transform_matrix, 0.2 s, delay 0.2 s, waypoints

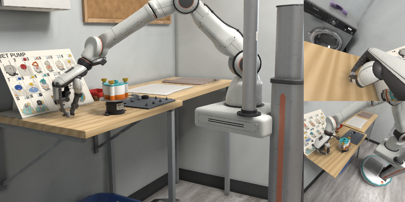R 514 585 877, 1 4 -100, 26 97 4, 1, tips 21 51 177, 23 83 179, 9 62 97, -14 59 87, -30 57 78. Base. Camera -777 1357 1174, 71 -68 -18, -70 -72 -2
matrix: -0.966 0.258 0.009 0.514 0.259 0.965 0.042 0.585 0.002 0.043 -0.999 0.877; gripper: 0.001; thumb: 0.021 0.051 0.177; index: 0.023 0.083 0.179; middle: 0.009 0.062 0.097; ring: -0.014 0.059 0.087; little: -0.030 0.057 0.078
base: 0.000 0.000 0.000

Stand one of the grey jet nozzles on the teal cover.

matrix: -0.962 0.273 0.008 0.514 0.273 0.961 0.039 0.585 0.003 0.039 -0.999 0.892; gripper: 0.000; thumb: 0.021 0.056 0.175; index: 0.024 0.078 0.177; ring: -0.014 0.058 0.087; little: -0.030 0.057 0.079
base: 0.000 0.000 -0.001
